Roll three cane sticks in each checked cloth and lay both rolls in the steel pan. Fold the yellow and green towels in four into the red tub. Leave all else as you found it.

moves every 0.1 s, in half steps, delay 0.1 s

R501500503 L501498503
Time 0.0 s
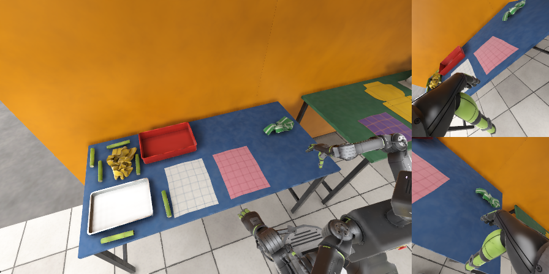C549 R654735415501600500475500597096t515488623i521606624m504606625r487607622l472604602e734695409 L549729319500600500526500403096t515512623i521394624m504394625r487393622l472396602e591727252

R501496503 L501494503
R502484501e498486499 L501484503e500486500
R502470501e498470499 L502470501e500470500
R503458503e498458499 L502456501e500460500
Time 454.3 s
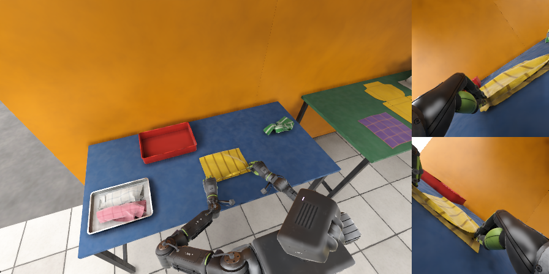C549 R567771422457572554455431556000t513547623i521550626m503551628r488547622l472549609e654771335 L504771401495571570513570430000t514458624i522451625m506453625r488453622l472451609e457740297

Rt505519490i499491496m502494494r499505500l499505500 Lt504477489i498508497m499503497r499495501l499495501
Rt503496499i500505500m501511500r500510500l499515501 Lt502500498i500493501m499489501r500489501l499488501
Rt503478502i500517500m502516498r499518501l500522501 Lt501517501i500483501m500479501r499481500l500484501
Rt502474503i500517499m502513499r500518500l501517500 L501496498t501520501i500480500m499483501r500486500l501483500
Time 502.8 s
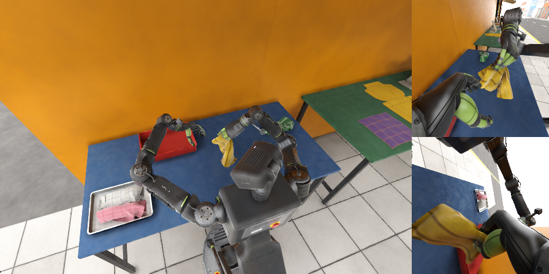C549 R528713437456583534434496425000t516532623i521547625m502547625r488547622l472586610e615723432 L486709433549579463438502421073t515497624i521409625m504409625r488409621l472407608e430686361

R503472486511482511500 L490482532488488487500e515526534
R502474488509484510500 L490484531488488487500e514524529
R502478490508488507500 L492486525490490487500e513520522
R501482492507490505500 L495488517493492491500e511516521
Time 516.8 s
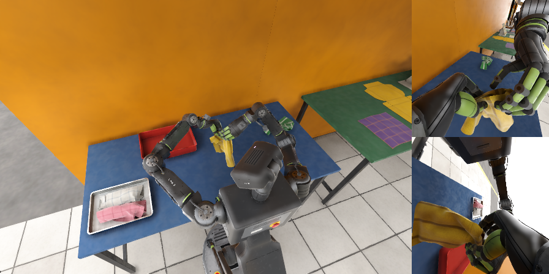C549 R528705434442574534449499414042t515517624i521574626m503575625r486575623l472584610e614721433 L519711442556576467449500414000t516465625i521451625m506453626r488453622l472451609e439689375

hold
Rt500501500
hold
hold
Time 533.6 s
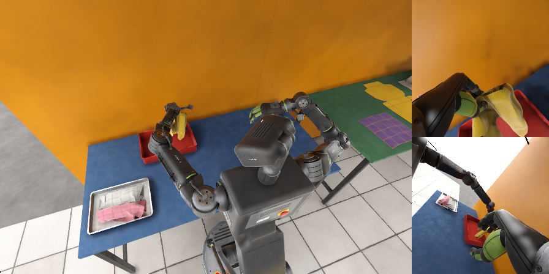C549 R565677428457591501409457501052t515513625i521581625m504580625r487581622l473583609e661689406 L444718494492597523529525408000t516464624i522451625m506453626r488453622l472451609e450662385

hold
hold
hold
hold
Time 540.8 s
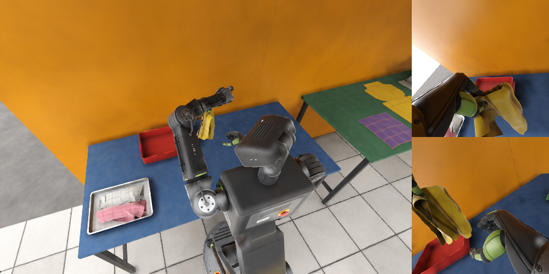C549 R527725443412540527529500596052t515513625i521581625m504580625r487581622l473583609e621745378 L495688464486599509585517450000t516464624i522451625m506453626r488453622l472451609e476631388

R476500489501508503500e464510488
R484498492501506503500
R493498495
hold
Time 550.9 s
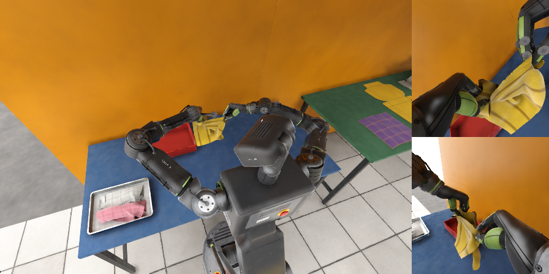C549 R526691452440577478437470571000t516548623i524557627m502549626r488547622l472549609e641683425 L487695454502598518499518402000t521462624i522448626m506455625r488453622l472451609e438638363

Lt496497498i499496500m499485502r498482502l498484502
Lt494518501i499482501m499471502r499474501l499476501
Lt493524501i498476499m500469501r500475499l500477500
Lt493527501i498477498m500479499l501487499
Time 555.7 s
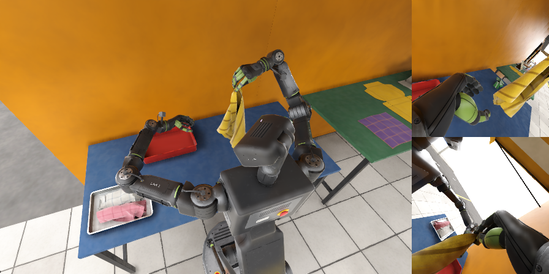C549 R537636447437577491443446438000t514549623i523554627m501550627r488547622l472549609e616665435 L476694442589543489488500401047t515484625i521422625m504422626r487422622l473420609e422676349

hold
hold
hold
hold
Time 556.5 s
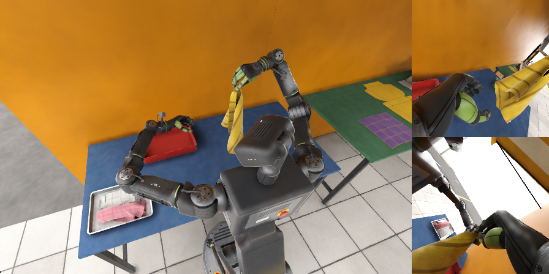C549 R537636447437577491444447437000t514549623i523554627m501550627r488547622l472549609e615665435 L477694442590543488487499401047t515484625i521422625m504422626r487422622l473420609e422676349

hold
hold
hold
hold
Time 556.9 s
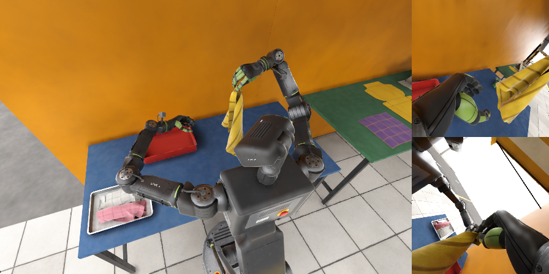C549 R537636447437577491444447437000t514549623i523554627m501550627r488547622l472549609e615665435 L477694442590543488487499401047t515484625i521422625m504422626r487422622l473420609e422676349

hold
R505498498 L505498498
hold
hold
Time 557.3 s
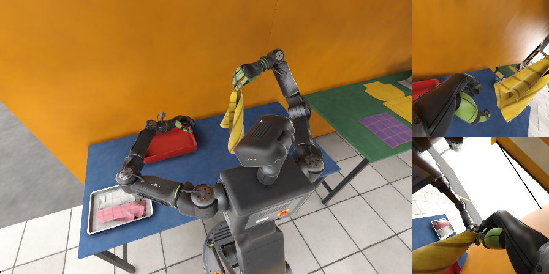C549 R537636447437577491444447437000t514549623i523554627m501550627r488547622l472549609e615665435 L477694442590543488487500401047t515484625i521422625m504422626r487422622l473420609e422676349

hold
hold
hold
hold
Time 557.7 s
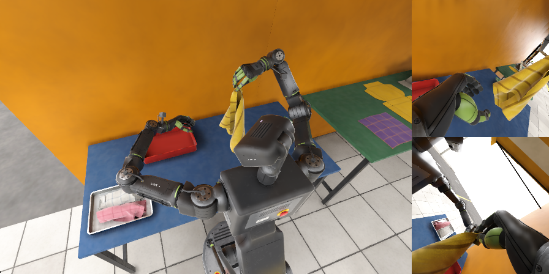C549 R537636447437577491444447437000t514549623i523554627m501550627r488547622l472549609e615665435 L477694442590543488487499401047t515484625i521422625m504422626r487422622l473420609e422676349

hold
hold
hold
hold
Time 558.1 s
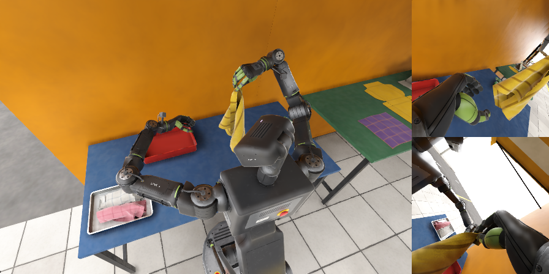C549 R537636447437577491444447437000t514549623i523554627m501550627r488547622l472549609e615665435 L477694442590543488487499401047t515484625i521422625m504422626r487422622l473420609e422676349

hold
hold
hold
hold
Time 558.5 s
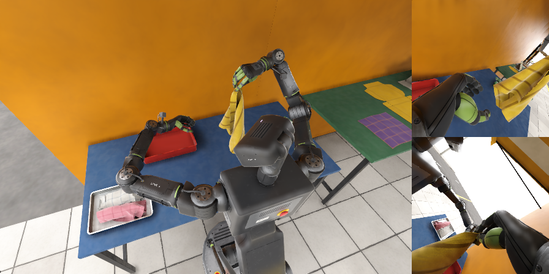C549 R537636447437577491444447437000t514549623i523554627m501550627r488547622l472549609e615665435 L477694442590543488487499401047t515484625i521422625m504422626r487422622l473420609e422676349

hold
hold
hold
hold
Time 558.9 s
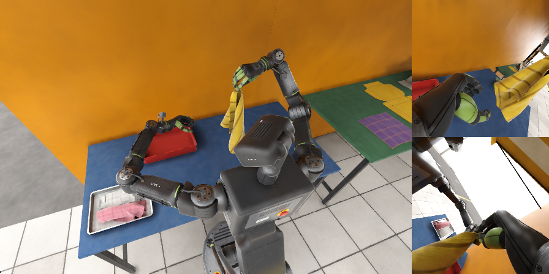C549 R537636447437577491444447437000t514549623i523554627m501550627r488547622l472549609e615665435 L477694442590543488487499401047t515484625i521422625m504422626r487422622l473420609e422676349

hold
hold
hold
hold
hold
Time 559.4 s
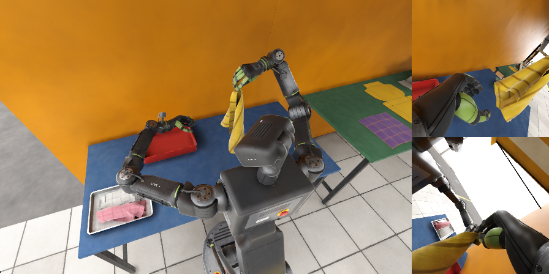C549 R537636447437577491444447437000t514549623i523554627m501550627r488547622l472549609e615665435 L477694442590543488487499401047t515484625i521422625m504422626r487422622l473420609e422676349

hold
hold
hold
hold
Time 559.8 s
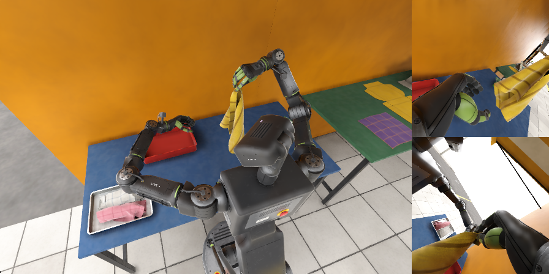C549 R537636447437577491444447437000t514549623i523554627m501550627r488547622l472549609e615665435 L477694442590543488487499401047t515484625i521422625m504422626r487422622l473420609e422676349

hold
hold
hold
R503498497502504501500
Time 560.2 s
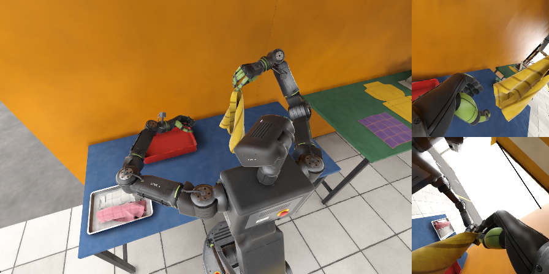C549 R537636447437577491444447437000t514549623i523554627m501550627r488547622l472549609e615665435 L477694442590543488487499401047t515484625i521422625m504422626r487422622l473420609e422676349

R503498497503510499500 L503498497e502510501
R503498499505514498500 L505498498500498500500e502514501
R504498500507516498500 Le502512501
R504498500507518498500 L505498498501498498500
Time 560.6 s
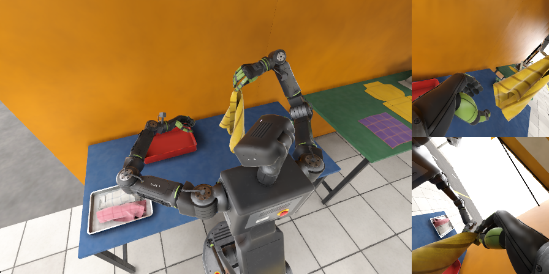C549 R537636447437578497439448440000t514549623i523555627m501550627r488547622l472549609e618665434 L477694442590543489488499401047t515484625i521422625m504422626r487422622l473420609e423678348

R503496499505520498500
R503496499505520498500 L505498498
R502498501507518498500 L505496498
R502498501507518498500 L505498498500498500500
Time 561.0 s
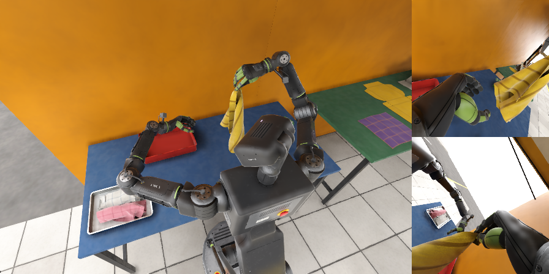C549 R538636448439579511429453448000t515549623i523555627m501550627r488547622l472549609e624664433 L478694442590542490489500401047t515484625i521422625m504422626r487422622l473420609e422679348

R502498501507520498500 L503498497
R503498499507520498500 L503498497501498498500
R503498499507518498500 L506498496
R503496499507518498500 L506498496500498500500
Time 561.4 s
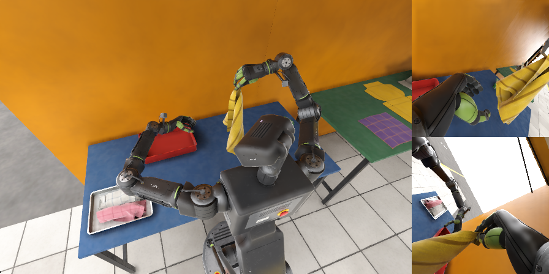C549 R538636449442579522422456455000t515549623i523555627m501550627r488547622l472549609e627663432 L479694442590542491490500400047t515484625i521422625m504422626r487422622l473420609e422679347

R502498501505520498500 L503498497500498500500
R502498501505520498500 L503498499
R502498501507520498500 L505498498
R503498499508518497500 L505498498500498500500
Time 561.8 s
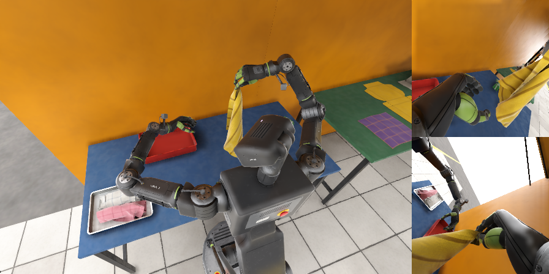C549 R538636450448579533416459465000t515549623i523555627m501550627r488547622l472549609e630662430 L479694442591541492491500400047t515484625i521422625m504422626r487422622l473420609e422679347

R503498499507518498500 L503498497
R500498500507520498500 L503498497501498498500
R500498500505520498500 L505498498
R500498500505518498500
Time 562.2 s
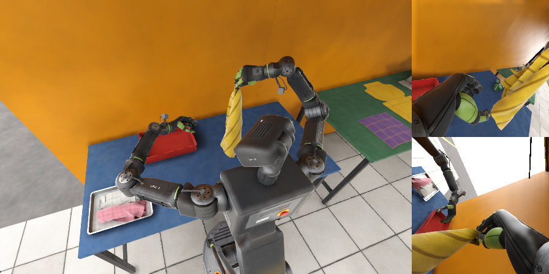C549 R538636451455578544411462476000t515549623i523555627m501550626r488547622l472549609e632659429 L480694442591541493492500400047t515484625i521422625m504422626r487422622l473420609e422679346

R502498501508518497500 L503498497500498500500
R502498501508520497500 L506498496
R500498500507520498500
R500498500507518498500 L503498497501498498500
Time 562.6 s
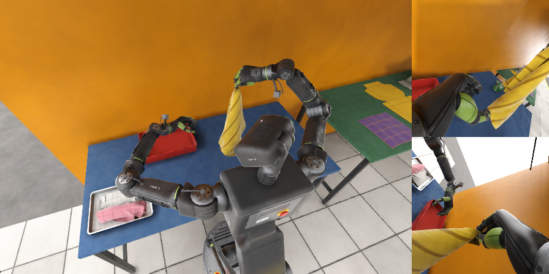C549 R538636452464576554407465487000t515549623i523555627m501550626r488547622l472549609e633656428 L480694442591540494493500400047t515484625i521422625m504422626r487422622l473420609e422679346

R500500500505518498500 L505500498
R500498500505520498500e500480496
R502498501507520498500 L505498498498498499500
R502498501507518498500
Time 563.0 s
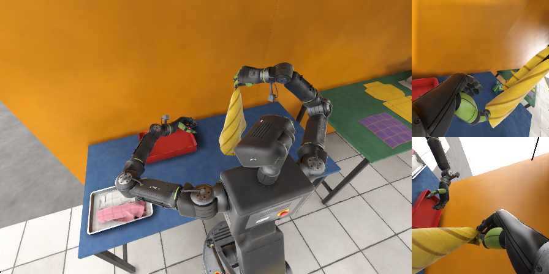C549 R538636453473574561406467499000t515549623i523555627m501550626r488547622l472549609e633653427 L481695441592540495494500400047t515484625i521422625m504422626r487422622l473420609e422680345

R500498500505516498500 L503498497
R500498500503512497500
R501498498503504499500
hold
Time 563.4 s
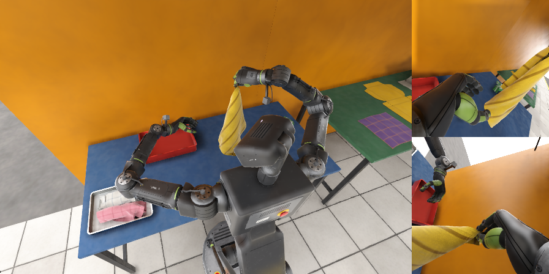C549 R538636454482572567406468509000t515549623i523556627m501550626r488547622l472549609e631650427 L481695441592539495495499400047t515484625i521422625m504422626r487422622l473420609e422680345

hold
R503498499503508499500 L505498498
R502500501505516498500 L505498498501498498500
R500500500507520498500 L505498498
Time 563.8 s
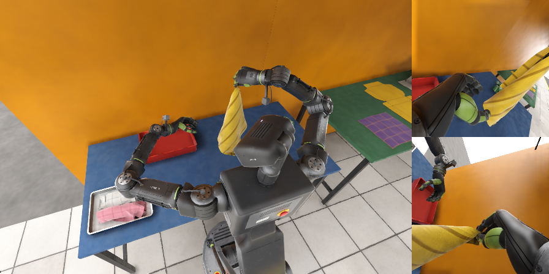C549 R539636454484571568406468511000t515549623i523556627m501550626r488547622l472549609e631649427 L482695441592539496495499400047t515484625i521422625m504422626r487422622l473420609e422680345

R499498502507520498500
R499498502505518498500 L503498497500498500500
R501500503505520498500 L506498496
R502498501508520497500
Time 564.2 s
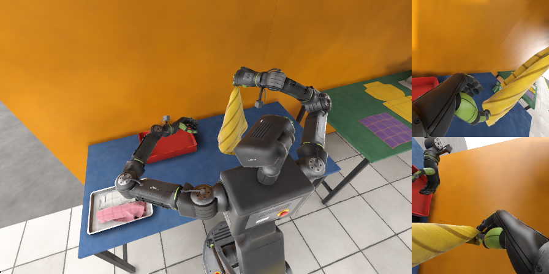C549 R538636455495568573408469523000t515549623i523556627m501550626r488547622l472549609e628646427 L482695441592538497497500400047t515484625i521422625m504422626r487422622l473420609e422680345

R500498500508518497500 L505498498500498500500
R499500502505518498500 L505498498501498498500
R501498503505520498500
R501498503507518498500 L503498497500498500500
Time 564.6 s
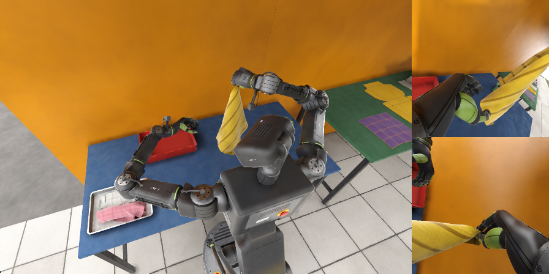C549 R539636456507565576411469535000t515549623i523556627m501550626r488547622l472549609e623643428 L483695441593538498498500400047t515484625i521422625m504422626r487422622l473420609e421680344

R502498501507514498500
R503498499503510499500 L505498498
R503498499503508499500
hold
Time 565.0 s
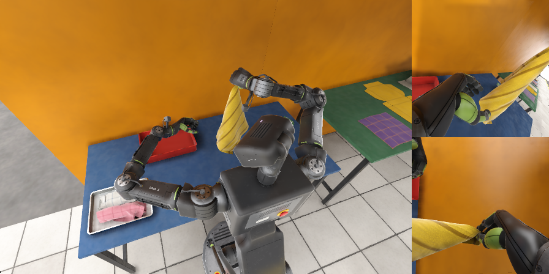C549 R539636457517562577416469544000t515549623i524556627m502549626r488547622l472549609e619640428 L483695441593538499499500400047t515484625i521422625m504422626r487422622l473420609e421680344

hold
hold
hold
hold
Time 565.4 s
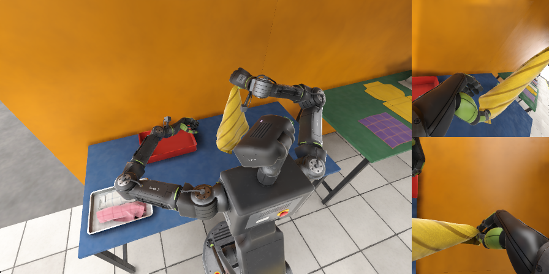C549 R539636457518561577416469544000t515549623i524556627m502549626r488547622l472549609e619640428 L483695441593538499499500400047t515484625i521422625m504422626r487422622l473420609e421680344

hold
hold
hold
hold
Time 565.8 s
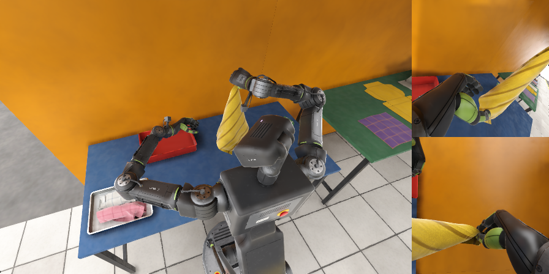C549 R539636457518561577416469544000t515549623i524556627m502549626r488547622l472549609e619640428 L483695441593538499499500400047t515484625i521422625m504422626r487422622l473420609e421680344

hold
hold
hold
hold
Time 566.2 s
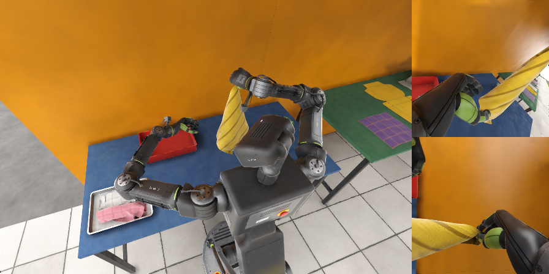C549 R539636457518561577416469544000t515549623i524556627m502549626r488547622l472549609e619640428 L483695441593538499499500400047t515484625i521422625m504422626r487422622l473420609e421680344

hold
hold
hold
hold
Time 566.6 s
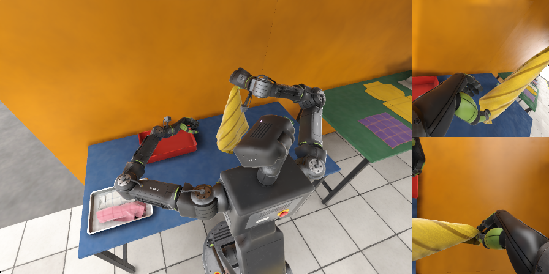C549 R539636457518561577416469544000t515549623i524556627m502549626r488547622l472549609e619640428 L483695441593538499499500400047t515484625i521422625m504422626r487422622l473420609e421680344

hold
hold
hold
R503498497499496502500 L508492497501496498500t500494500i500504501m500505500r500505500l500504500
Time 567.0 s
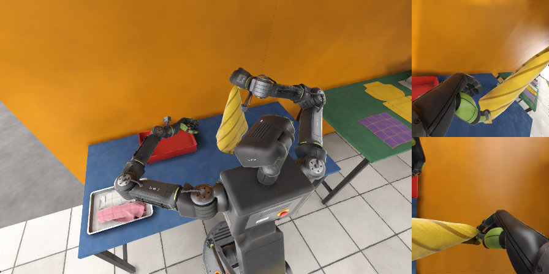C549 R539636457518561577416469544000t515549623i524556627m502549626r488547622l472549609e619640428 L483695441593538499499500400047t515484625i521422625m504422626r487422622l473420609e421680344

R503498497499492502500 L514486497501494498500
R507498498497490503500 L522482498501492498500i500504500m500506500r500506500l500504500
R507496498496486505500 L529478498501490498500t500499500m500501500l500504500
R507498498498484506500 L531476497501488498500t500493498i500505499m500502499
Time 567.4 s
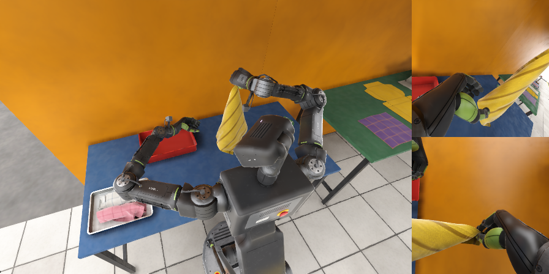C549 R539636457512563577414468540000t515549623i523556627m502549626r488547622l472549609e622642428 L486693441593536503504500400037t515479625i520426626m504428626r487427622l473424609e421678343

R506498500498484506500 L531476497501486498500t500499500i501503500m500501500
R504498500498484506500 L529476496501488498500t500495499i500502500m500502500
R505496498496484505500 L529476498501488498500t501492498i500504499m500503499
R505498498496484505500 L529476498501488498500t500501500i500500501m499500500
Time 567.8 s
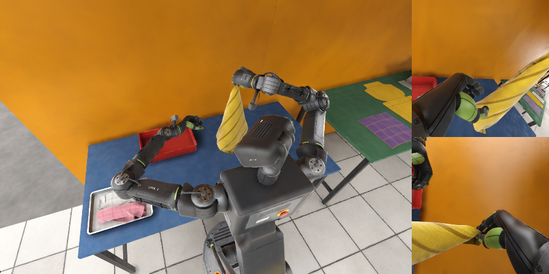C549 R539636457500564577411466529000t515549623i523556627m502549626r488547622l472549609e627646428 L492688441593535512513500401031t515475624i521429625m504429625r488428622l473426609e420672342

R506496500498486506500 L531476497501488498500t500504501i500499500m500499500e503442508
R506498500498484506500 L531478497501488498500e507424509
R507498498498484506500 L531476497501488498500e518404515
R505498498496486505500 L531478497500488500500e531382519
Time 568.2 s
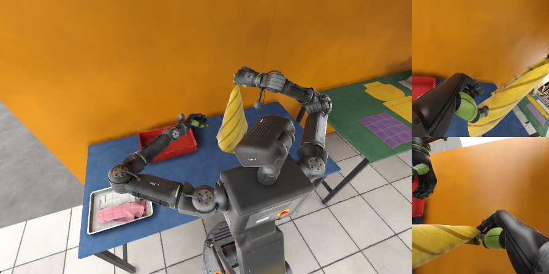C549 R539636457489566574409463519000t515549623i524556627m502549626r488547622l472549609e631650427 L499683442592533521522500403033t515477624i521429625m504429625r488429622l473426609e422656344

R505496498496486505500 L525478497500488500500e542380519
R504498500498484506500 L523480496500488500500e550392520
R504498500499484504500 L525480497501488498500e555406519
R503496499499486504500 L522480498501488498500e547428516
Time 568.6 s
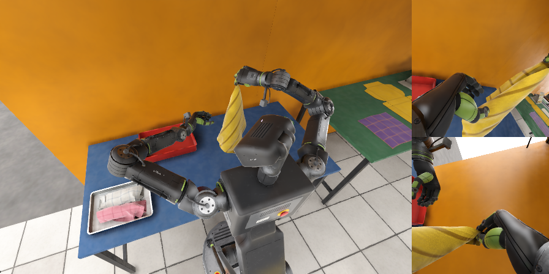C549 R539636457479567571409460510000t515549623i524555627m502549626r488547622l472549609e635654427 L505678442590532529531501405033t515477625i521429625m504429625r488429622l473426609e433632348

R503496499499488504500 L520482499500490500500e536452512
R503496499499490504500 L513486499500492500500e527468508
R501500498497494501500 L510492497498494499500e519480507
R500498496499496502500 L508492497500496500500e509490504
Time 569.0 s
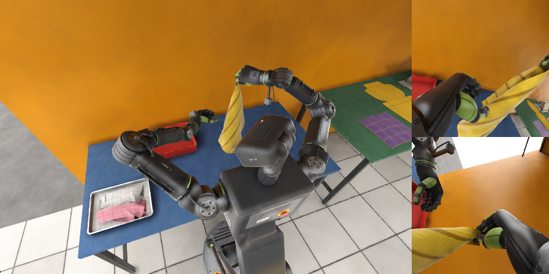C549 R540636458471567568409458503000t515549623i524555627m502549626r488547622l472549609e636656426 L508675442588531536537500407033t515477625i521429625m504429625r488429622l473426609e439624349

Le503498503
hold
hold
hold
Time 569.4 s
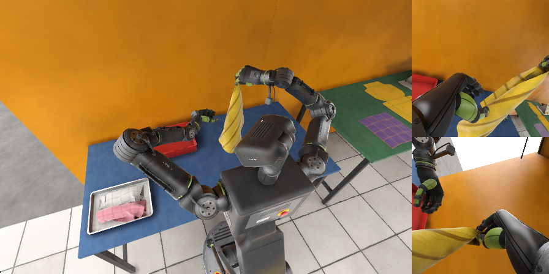C549 R539636457470567568410457502000t515549623i524555627m502549626r488547622l472549609e637656426 L509675442588531537539500408033t515477625i521429625m504429625r488429622l473426609e439623349

hold
hold
hold
hold
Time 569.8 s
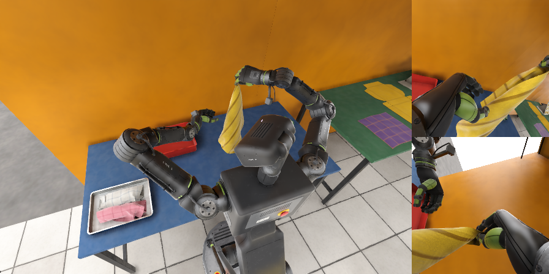C549 R539636457470567568410457502000t515549623i524555627m502549626r488547622l472549609e637656426 L509675442588531537538500408033t515477625i521429625m504429625r488429622l473426609e439623349

hold
hold
hold
hold
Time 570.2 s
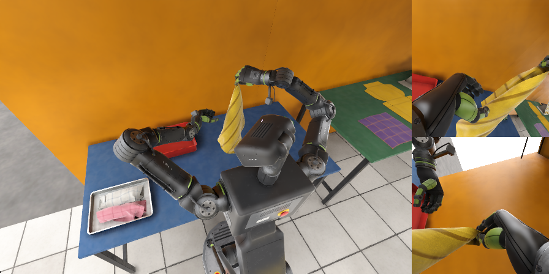C549 R539636457470567568410457502000t515549623i524555627m502549626r488547622l472549609e637656426 L509675442588531537538500408033t515477625i521429625m504429625r488429622l473426609e439623349

hold
hold
R499498497 L499498497
hold
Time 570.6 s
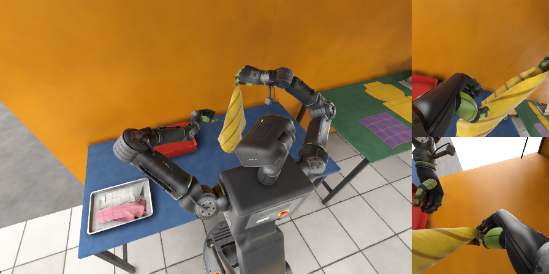C549 R539636457470567568410457502000t515549623i524555627m502549626r488547622l472549609e637656426 L509675442588531537538500408033t515477625i521429625m504429625r488429622l473426609e439623349

hold
R500498496
hold
hold
